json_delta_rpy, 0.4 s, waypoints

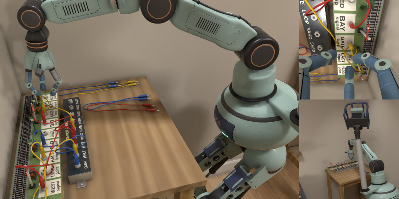R 666 -110 128, 10 -5 -99, 87 -48 11, 29, tips 0 -34 147, 15 9 147, -15 9 147. Base. Camera 557 744 612, -24 -80 -55, -96 29 0

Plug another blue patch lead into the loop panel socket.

{"arm": {"position": {"x": -156.8, "y": -14.3, "z": 6.7}, "rotation": {"roll": 1.5, "pitch": 3.4, "yaw": 8.8}, "thumb": {"thumb_x": 0.0, "thumb_y": -0.1, "thumb_z": 0.0}, "index": {"index_x": 0.0, "index_y": 0.1, "index_z": 0.0}, "middle": {"middle_x": 0.4, "middle_y": -0.8, "middle_z": 0.4}}, "base": {"forward": -0.1, "left": 0.0, "turn_left": 0.0}}
